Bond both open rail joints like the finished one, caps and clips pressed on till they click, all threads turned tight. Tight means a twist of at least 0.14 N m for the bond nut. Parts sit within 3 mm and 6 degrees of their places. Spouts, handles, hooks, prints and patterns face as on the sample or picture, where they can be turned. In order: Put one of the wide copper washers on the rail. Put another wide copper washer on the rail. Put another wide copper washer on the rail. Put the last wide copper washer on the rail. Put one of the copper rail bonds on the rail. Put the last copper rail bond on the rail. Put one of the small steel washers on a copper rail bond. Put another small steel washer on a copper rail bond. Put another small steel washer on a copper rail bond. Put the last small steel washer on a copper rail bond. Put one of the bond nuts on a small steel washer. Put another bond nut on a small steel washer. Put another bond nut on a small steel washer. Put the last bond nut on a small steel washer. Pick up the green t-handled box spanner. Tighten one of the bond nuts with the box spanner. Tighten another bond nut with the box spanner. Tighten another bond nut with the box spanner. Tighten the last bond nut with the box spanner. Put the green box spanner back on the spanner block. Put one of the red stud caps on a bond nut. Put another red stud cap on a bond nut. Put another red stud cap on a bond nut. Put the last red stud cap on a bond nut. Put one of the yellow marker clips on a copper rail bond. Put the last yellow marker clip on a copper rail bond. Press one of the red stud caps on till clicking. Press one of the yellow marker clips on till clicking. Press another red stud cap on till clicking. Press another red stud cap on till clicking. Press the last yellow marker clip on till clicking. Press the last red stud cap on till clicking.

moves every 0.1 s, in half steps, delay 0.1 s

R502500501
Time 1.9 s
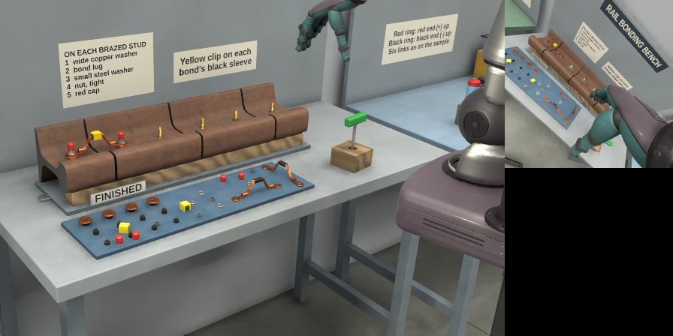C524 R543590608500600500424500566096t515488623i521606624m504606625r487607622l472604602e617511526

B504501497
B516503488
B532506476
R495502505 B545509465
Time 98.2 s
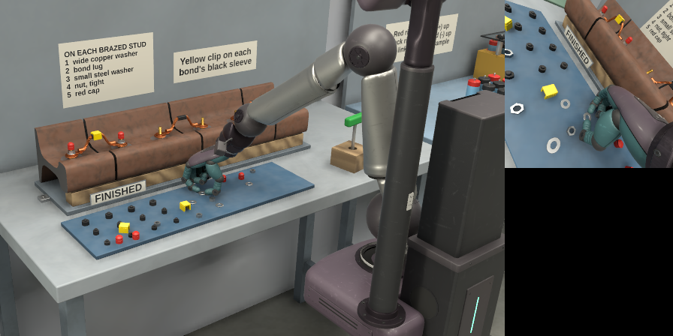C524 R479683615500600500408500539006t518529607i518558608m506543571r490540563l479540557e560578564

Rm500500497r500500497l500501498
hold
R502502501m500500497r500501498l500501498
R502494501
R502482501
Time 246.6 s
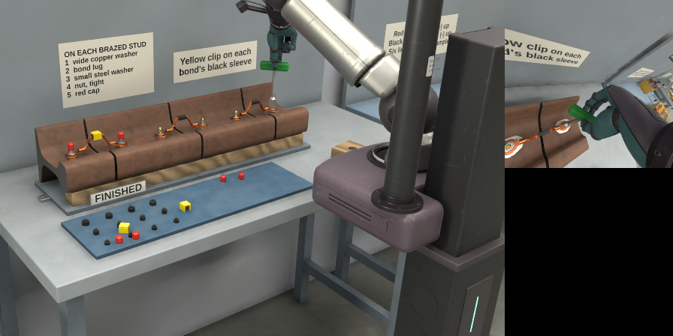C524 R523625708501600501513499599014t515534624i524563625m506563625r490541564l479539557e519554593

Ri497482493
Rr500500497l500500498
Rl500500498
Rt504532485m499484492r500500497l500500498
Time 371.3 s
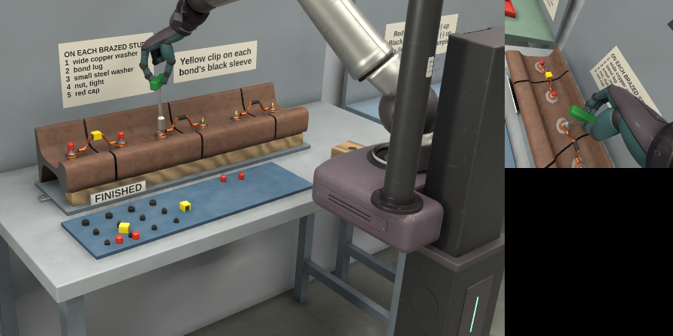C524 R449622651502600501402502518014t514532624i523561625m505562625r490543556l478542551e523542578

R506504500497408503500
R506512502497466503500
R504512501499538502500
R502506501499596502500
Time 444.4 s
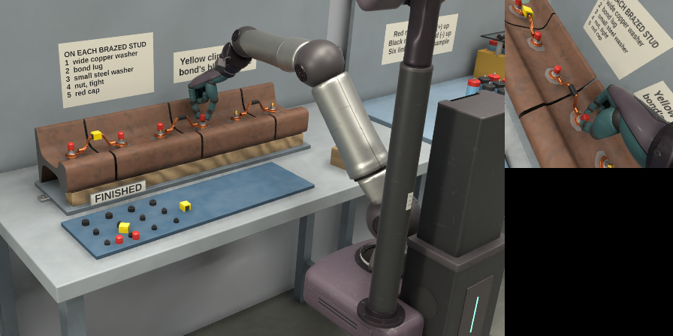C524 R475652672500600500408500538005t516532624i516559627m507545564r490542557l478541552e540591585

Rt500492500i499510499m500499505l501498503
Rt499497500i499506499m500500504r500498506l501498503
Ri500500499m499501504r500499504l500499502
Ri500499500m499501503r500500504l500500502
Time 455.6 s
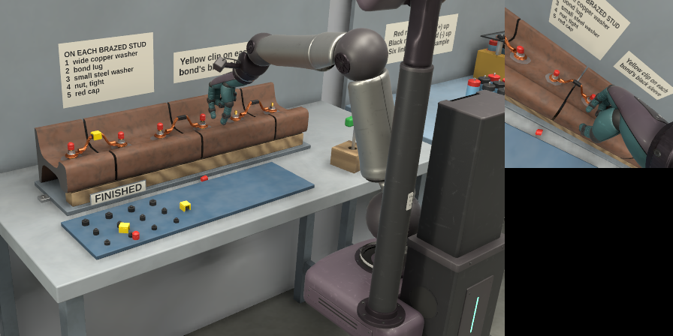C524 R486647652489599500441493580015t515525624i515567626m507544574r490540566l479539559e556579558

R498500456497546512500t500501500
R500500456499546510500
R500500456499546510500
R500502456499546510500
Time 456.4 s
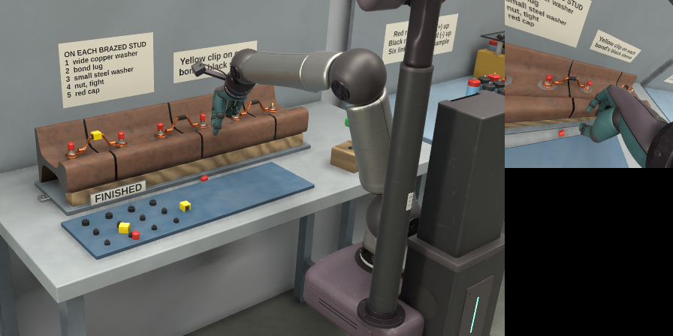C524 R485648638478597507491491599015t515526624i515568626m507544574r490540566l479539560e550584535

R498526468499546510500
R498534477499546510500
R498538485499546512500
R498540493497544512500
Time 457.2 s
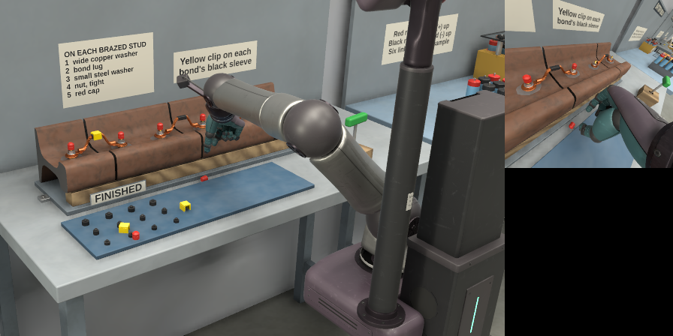C524 R483658632472594518543495590015t515526624i515568626m507544574r490540566l479539560e530603519

R499542504499544512500
R499542504498534508500
R499542504498522506500
R499532504
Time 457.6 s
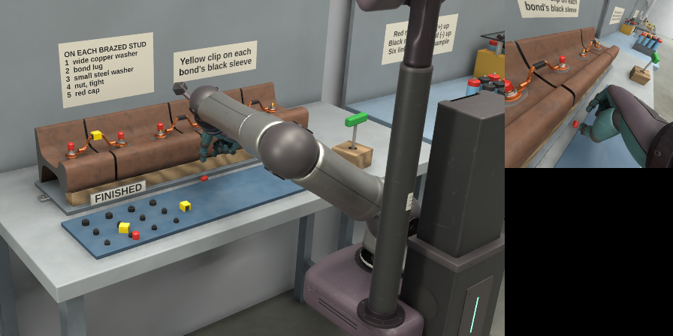C524 R482665633472593525565499576015t515526624i515568626m507544574r490540566l479539560e521612518

R499518502
R501506502500500500500
hold
hold
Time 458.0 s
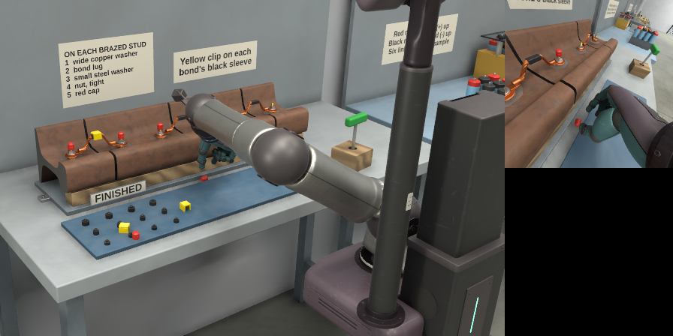C524 R482670634472593526568500573015t515526624i515568626m507544574r490540566l479539560e518615519

R502498499
hold
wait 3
R497510503
R494522507
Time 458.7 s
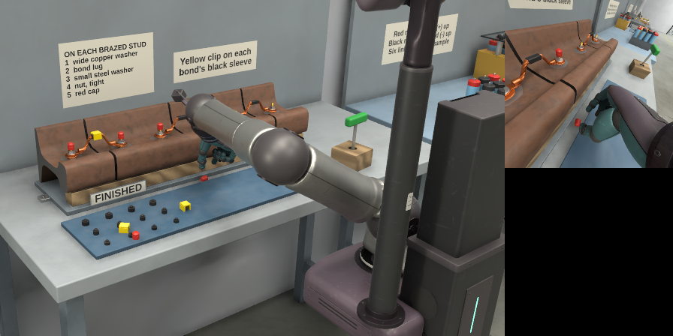C524 R482670634472593525568500574015t515526624i515568626m507544574r490540566l479539560e518615519

R490534507
R490536507500502500500
R490536506
R495536505
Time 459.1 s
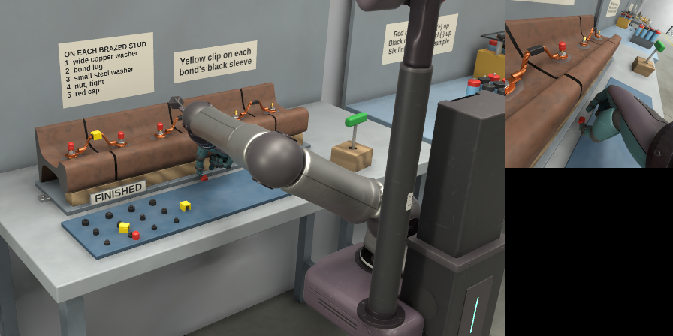C524 R480675635473593526568500573015t515526624i515568626m507544574r490540566l479539560e516617520

R498530501
R502524501
hold
hold
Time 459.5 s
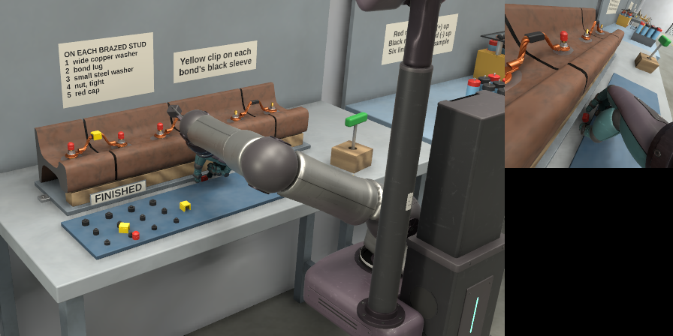C524 R479680635473593526568500573015t515526624i515568626m507544574r490540566l479539560e514620521

hold
Rt500505500i500495500
hold
Rt500505500i500495500
R502500501t500505500i501494500
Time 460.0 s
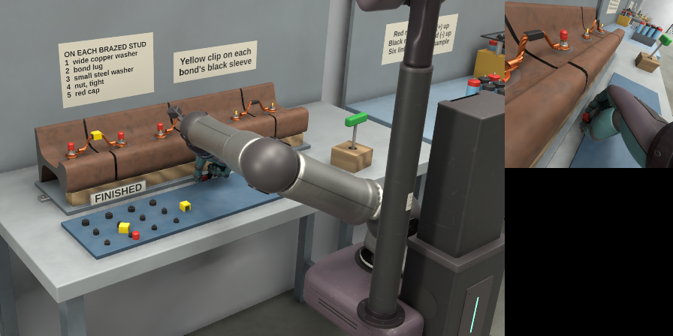C524 R479681635473593526568500573009t515530625i515564626m507544574r490540566l479539560e514620521

Rt500505500i501494500
Rt499505500i500493500
Rt499501499i500497499
Rt500506498i501494498m500499499r500500499l500500499
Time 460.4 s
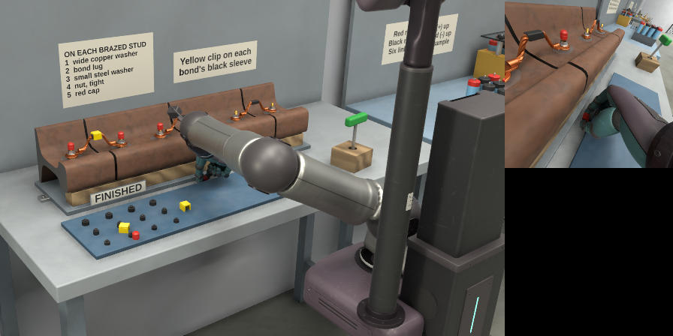C524 R479681635473593526568500573004t516533625i516559627m507544574r490540566l479539560e514620521

Rt500508497i501492497m500500497r500500497l500500497
Ri501494498
Rt500507498m500500497r500500497l501500497
Rt500505499i501496499m500500497r500500497l501501498
Rm500500497l500501498
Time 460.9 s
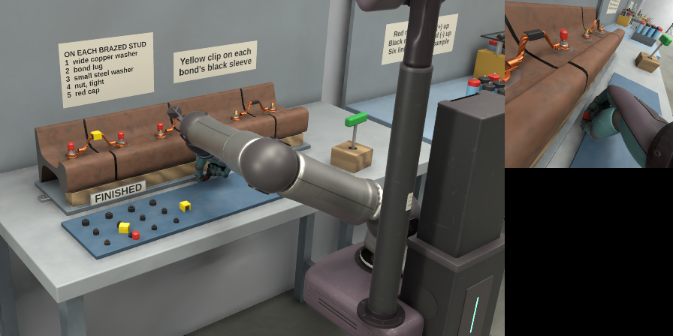C524 R479681635473593526568500573003t516533624i516558626m507544571r490540563l479540557e514620521

Rr500501498
hold
R502496501
R502488501
R502474499
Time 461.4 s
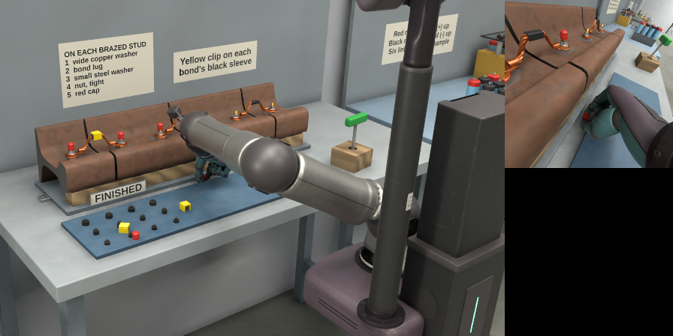C524 R479681635473593526568500573003t516533624i516559626m507544568r490541560l478541555e514620521

R505460495
R512460487
R522470473
R532484461e530492459
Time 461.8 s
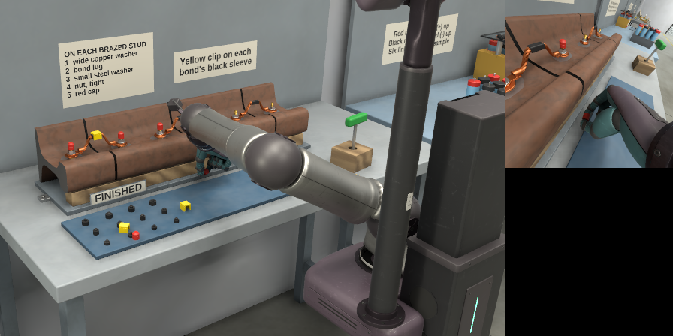C524 R480675634473593526568500573003t516533624i516559626m507544568r490541560l478541555e515618520

R538492453e532498453
R541496451
R541498451
R538506454
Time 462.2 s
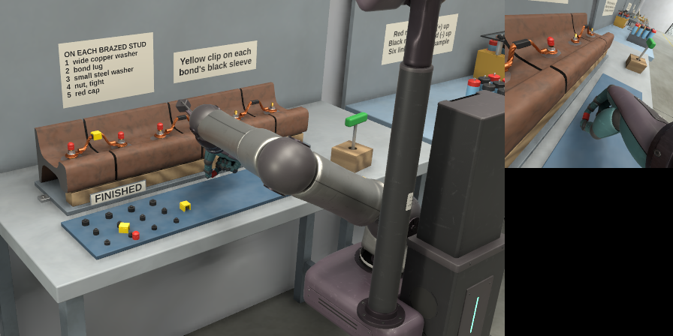C524 R486674627472593526568500573003t516533624i516559626m507544568r490541560l478541555e521617513

R531518463
R522524475
R512524487
R505518495
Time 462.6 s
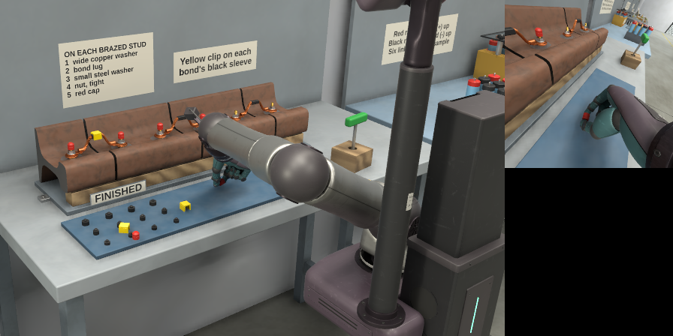C524 R490676621472593526568500573003t516533624i516559626m507544568r490541560l478541555e526617507

hold
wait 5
R500500500
hold
hold
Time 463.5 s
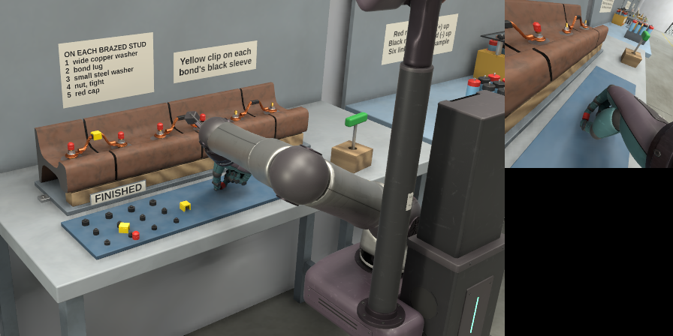C524 R490678620473593526568500573003t515533624i516559626m507544568r490541560l478541555e526617506

Rt500502499i500497499
Rt500499500i500499500
Rt500497500i500502500
R502500501t500496500i500504500
Rt500491500i499511499m500500502r500500501l500500501
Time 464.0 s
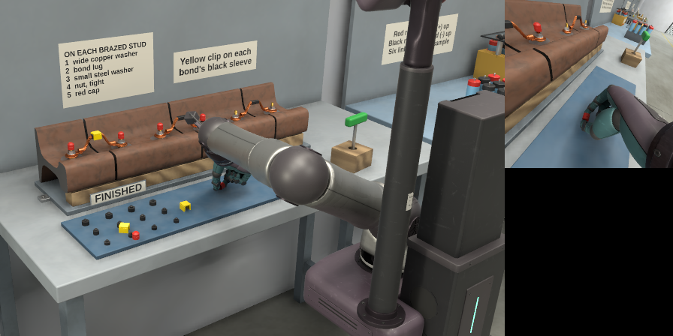C524 R490678620473593526568500573005t515532624i516559626m507544568r490541560l478541555e526618506

Rt500490500i499511499r500499503l500500502
Rt500491500m500500502r500499504
Rt499493500i499502500m500500502r500499503l500500502
Ri500498500m500500502r500500502
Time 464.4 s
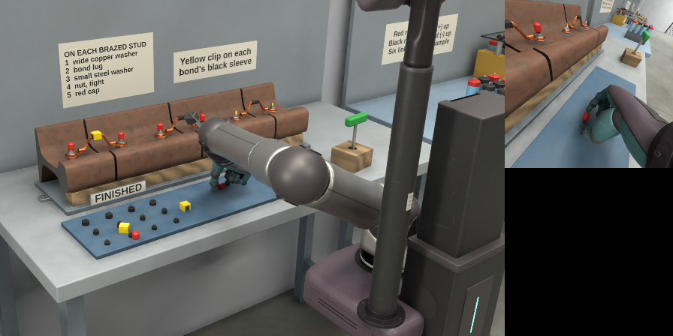C524 R490678620473593526568500573019t516524624i515570625m507544570r490540563l478540556e525618506

Rm500500502r500500502l500500501
Rt499501500i500499500m499500503l501499502
Rt500507499i501497499m499500500r500500499l501499500
Rt500508499i500496499m500500497r500500497l501500498
Ri500496499
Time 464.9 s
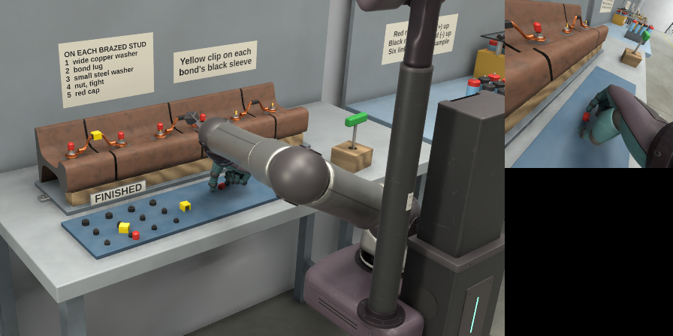C524 R490678620473593526568500573019t515522624i515569625m506544573r490540566l479540559e526618506

Rt500504500i500497500m500500497r500500497l500500498
R502496501t500496501i500504501m500500504r500500503l500499503
R502484501t499496501m500500502r500500502l500500502
R502470501501498498500i499504501m500500502r500500503l500500502
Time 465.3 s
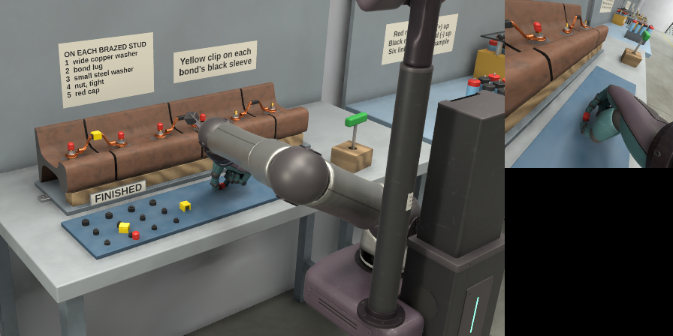C524 R490678620473593526568500573012t515528623i516566624m506544570r491540563l479540557e525618506

R502470501500492492500m500500502l500500501
R500478500500484485500
R499486502500476477500
R498492501502468471500
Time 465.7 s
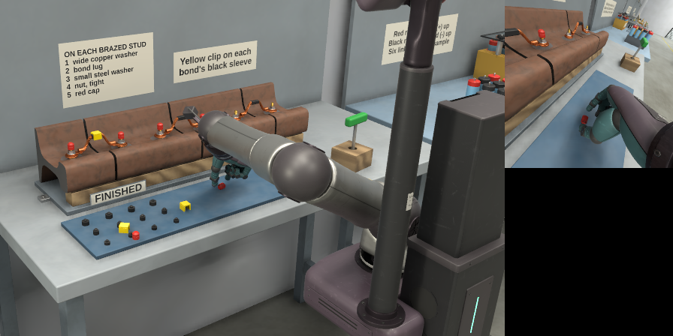C524 R490674620475594525566497575017t515525624i515570626m506543574r491540566l479539559e527616507

R498494501502466469500
R498496499501464467500
R498496499501464467500
R498496499501464467500
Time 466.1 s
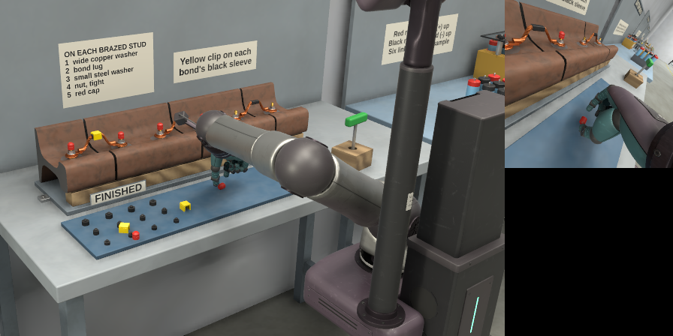C524 R490673621487597522549487586017t515524624i515570626m506544574r491540566l479539559e528614507

R498496499503466468500
R498496499503466468500
R498496499503466468500
R498496499503464468500
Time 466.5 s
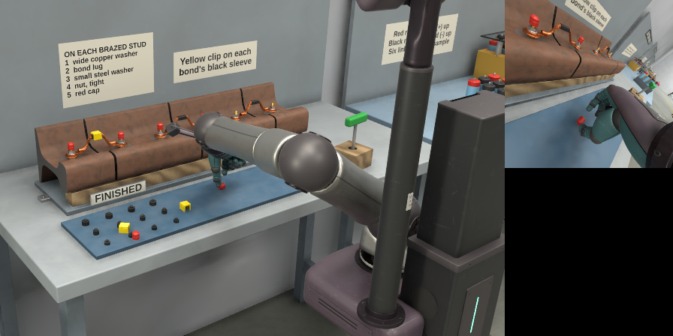C524 R490673620502598522527479594017t515524624i515570626m506544574r491540566l479539559e529612508

R498496499500464469500
R498496499500464469500
R500496500501466467500
R498498499503466468500
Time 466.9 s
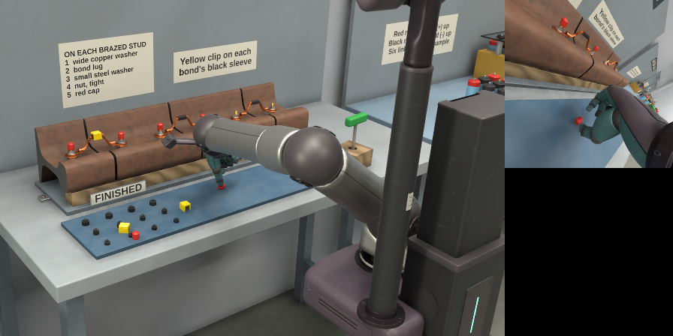C524 R490672620515596524503475597017t515524624i515570626m506544574r491540566l479539559e531609508

R499498498503466468500
R499498498502464469500
R499496498501464467500
R499498498501464467500
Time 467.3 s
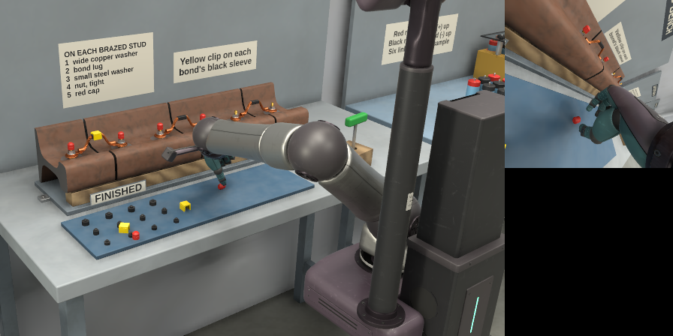C524 R490672620528591530479476595017t515524624i515570626m506544574r491540566l479539559e533607509

R499498498501466467500
R499498498502466469500
R501498498502466469500
R499498498503464468500
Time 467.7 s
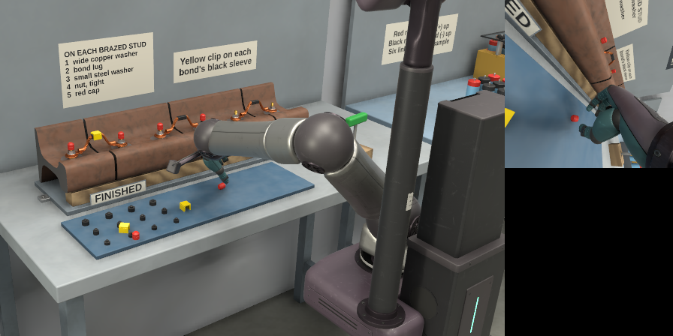C524 R490671620538585537456481588017t515524624i515570626m506544574r491540566l479539559e536604511

R499500498501464467500
R497500497501464467500
R499500498501464467500
R499500498502466469500
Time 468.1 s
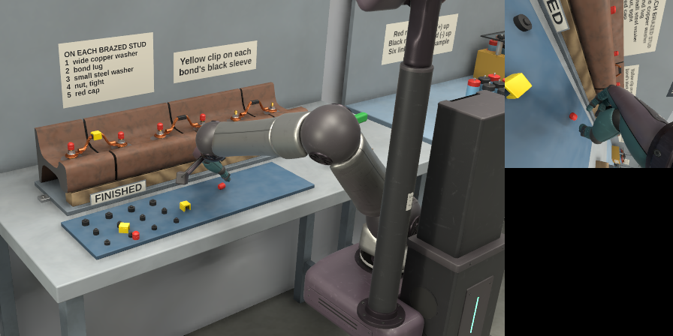C524 R490671620545576546436491576017t515524624i515570626m506544574r491540566l479539559e538600512

R501500498502476480500
hold
hold
hold
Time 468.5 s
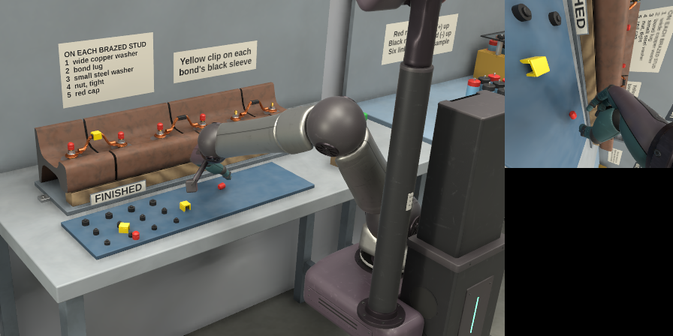C524 R489671620547570554425500566017t515524624i515570626m506544574r491540566l479539559e540598514

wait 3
R504510501500498500500
R504522499501494498500
R504532499
R504534499
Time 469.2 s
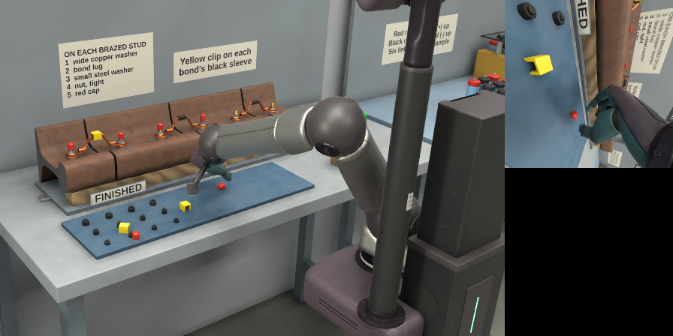C524 R489672620547570555424500565017t515524624i515570626m506544574r491540566l479539559e540598514

R504532501
R502526501
R502516501
hold
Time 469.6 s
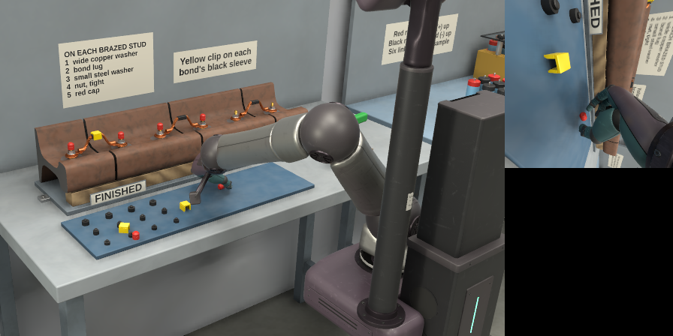C524 R490678620546569556423501563017t515524624i515570626m506544574r491540566l479539559e537601513

hold
hold
Rt500505500i500494500
hold
Ri500494500
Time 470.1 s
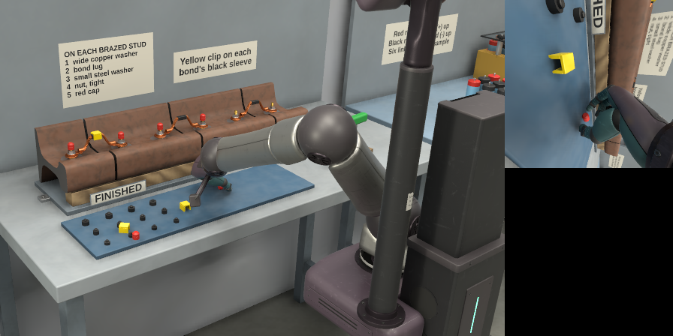C524 R490679620546569556423501563016t515525624i515569626m506544574r491540566l479539559e537601513

Rt501504500i501494500
Rt500503500i501494500
Rt500503500i501493499
R502500501t500503500i501492499
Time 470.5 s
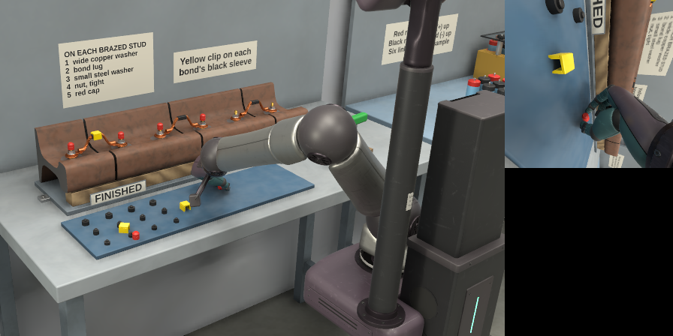C524 R490679620546569556423500563007t515531624i515563626m506544574r491540566l479539559e537601513

Rt500504500i501493499
Rt500501500i500497499
Rt501505498i501493497m500500498r500501498l500500499
Rt501506498i501492497m500500497r500500497l501500497
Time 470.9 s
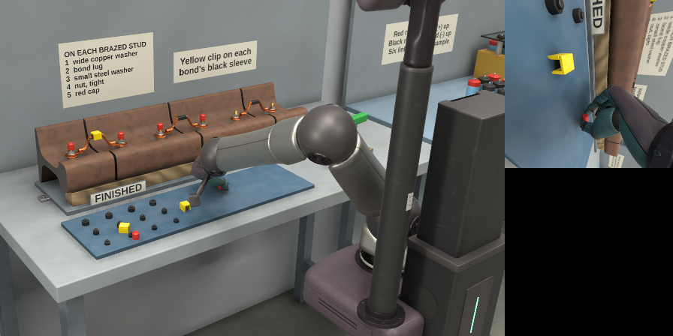C524 R489679620546569556423500563004t515532625i516559626m506544574r491540566l479539559e537601513

Ri501494499m500500497
Rt501505499i501495499m500500497r500500497
Rt500505499m500500497l500501498
Rt500506499i501494498m500500497r499501498
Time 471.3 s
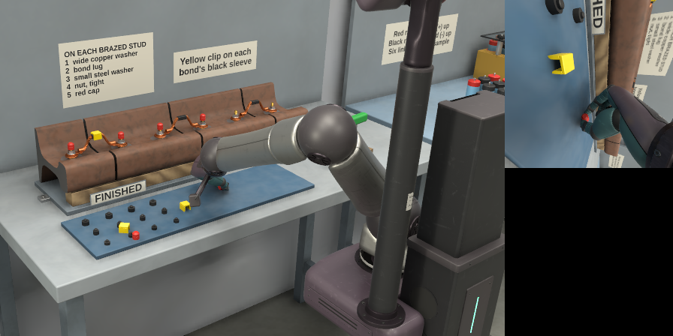C524 R489679620546569556423500563003t515532624i516558626m507544571r491540563l479539556e537601513

Rt500507499i501493498m500500497r499501498l500501498
Rt501508498i501492498m500500497r500501498l500501498
R502496501498500501500m500500497r500501498
R504490501495500505500r500501498
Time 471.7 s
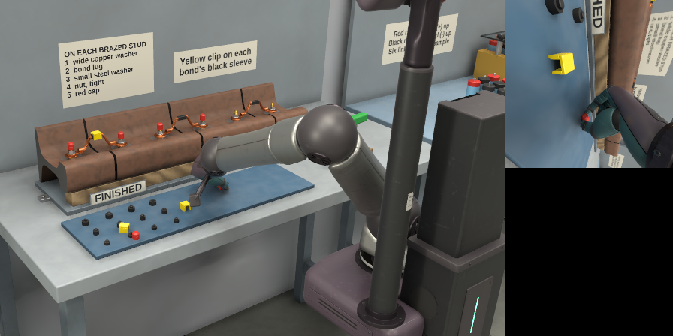C524 R489679620546569556423500563003t515533625i516558626m507544567r490541560l479541554e537601513

R503484503489500509500t501506498i501493497l500500499
R503482503478500519500t501504499i501495498
R505486504470500525500m500500501r500500501l500499501
R507490506465500530500t501505499m500500502
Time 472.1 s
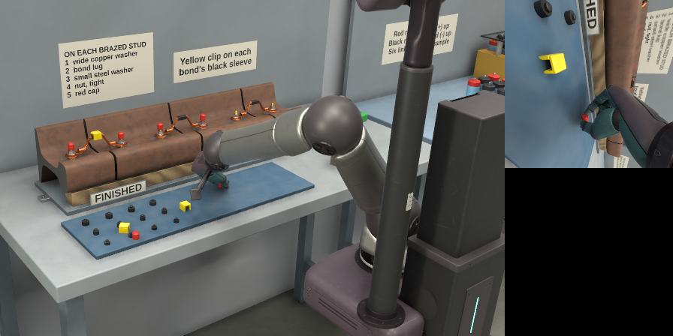C524 R489677620543574552423500563004t515532624i516558625m507544566r490542558l478541553e540597516

R507492506465500530500r500500502
R505492505463500529500
R507492506463500529500
R507492506462500531500
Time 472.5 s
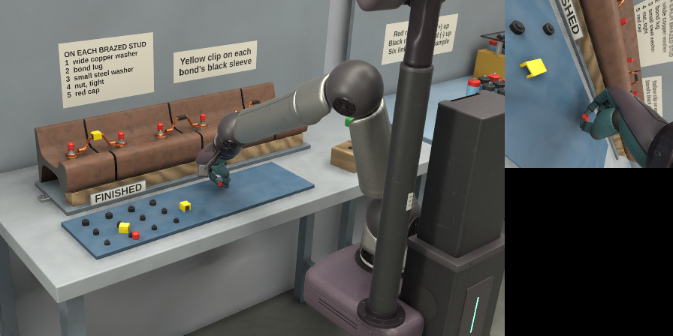C524 R490676620529589535423501563004t515532625i516558626m507544567r490542560l478540554e550585531

R507492506464500531500
R507492506464500531500
R507492506465500530500
R509492507463500529500
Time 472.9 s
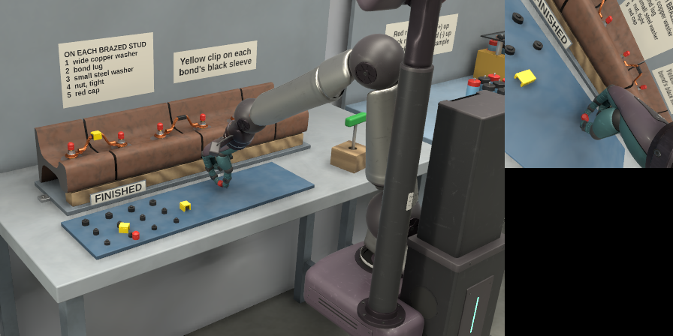C524 R490676620513598515422501563004t515532625i516558626m507544567r490542560l478540554e562578547

R509492507462500531500
R510494509462502531500
R510496509464502531500
R508498508464500531500
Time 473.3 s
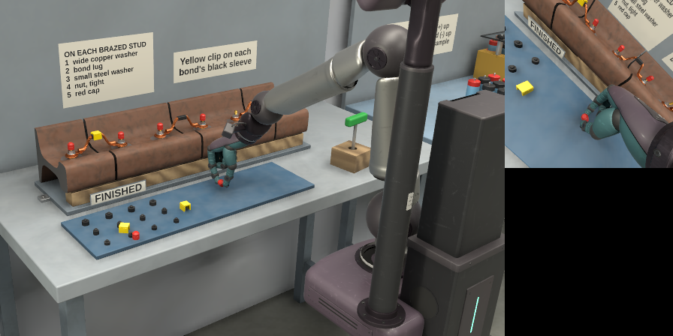C524 R490675621496600493423501563004t515532625i516558626m507544567r490542560l478540554e568576557

R508500508464500531500
R507502510464500531500
R507502510464500531500
R508502508464500531500
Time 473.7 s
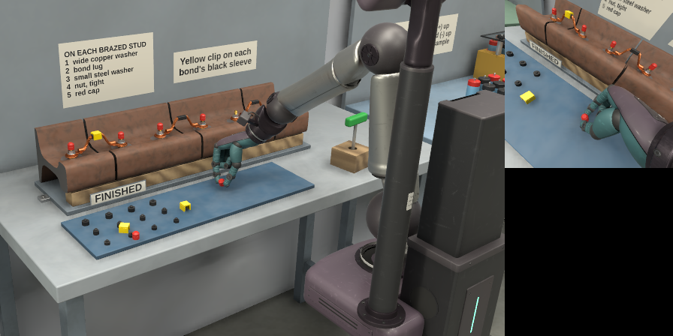C524 R491675621479594473423501563004t515532625i516558626m507544567r490542560l478540554e567576562

R508502508464500531500
R508502508462500531500
R507502506470500527500
R505502505481502517500
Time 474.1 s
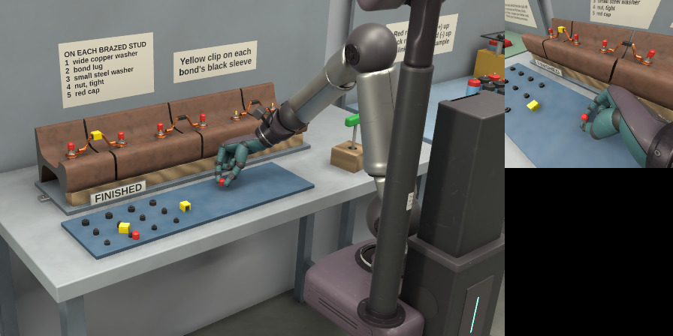C524 R491675622464581455422501563004t515532625i516558626m507544567r490542560l478540554e561578569

hold
hold
hold
hold
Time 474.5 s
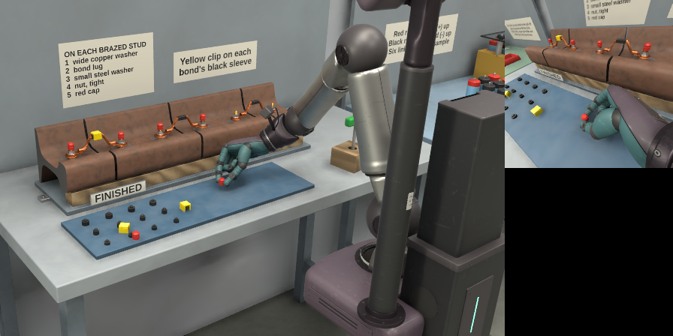C524 R491676622457574448423500564004t515532625i516558626m507544567r490542560l478540554e558580573

hold
R502498499
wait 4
R502498499
hold
hold
R502506499
R502512499
R502516499
R502514499
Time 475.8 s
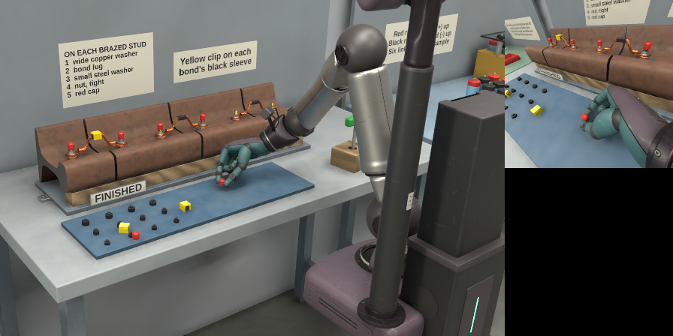C524 R491676622458574448423500564004t515532625i516558626m507544567r490542560l478540554e558580573

R502510499
Re490504499
hold
hold
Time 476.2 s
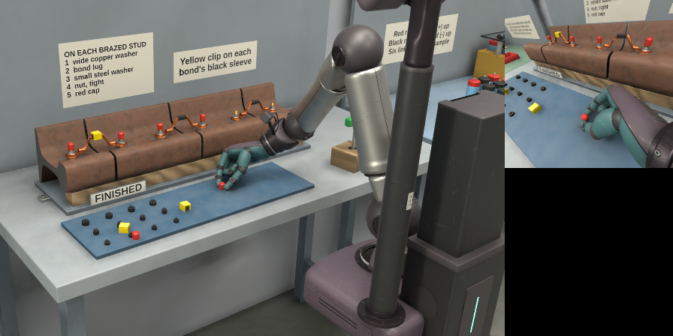C524 R491678622458574448423500564004t516532625i516558626m507544567r490542560l478540554e556581574

hold
hold
Rt500503499i500498499
Rt499500500i500499500
Rt500498500i500502500
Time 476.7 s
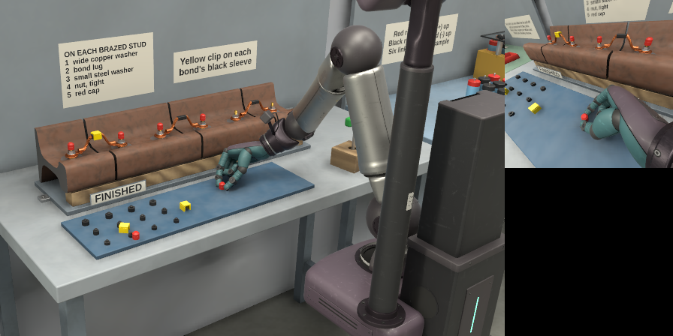C524 R491678622458574448423500564004t516532625i516558626m507544567r490542560l478540554e556581573

Rt500495500i500504500
Rt500490500i500511500m500500502r500499501l500500501
Rt499489500i499510500r500500502l500500502
Rt499491500i499508500m500500502r500500502
